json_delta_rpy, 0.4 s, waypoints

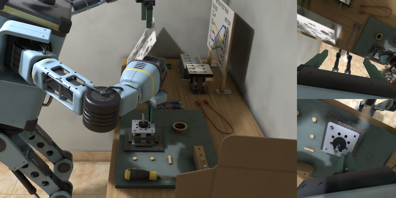R 451 -265 96, 0 1 -100, -42 91 1, 8. L 482 46 376, 0 0 -100, 0 -100 0, 110. Base. Camera 232 -1248 734, 18 86 -48, 98 -19 3

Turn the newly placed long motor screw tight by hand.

{"right": {"position": {"x": -0.1, "y": 0.2, "z": 0.0}, "rotation": {"roll": 0.1, "pitch": 0.2, "yaw": -37.4}, "grip": 0.00}, "left": {"position": {"x": 0.0, "y": 0.0, "z": -0.2}}}
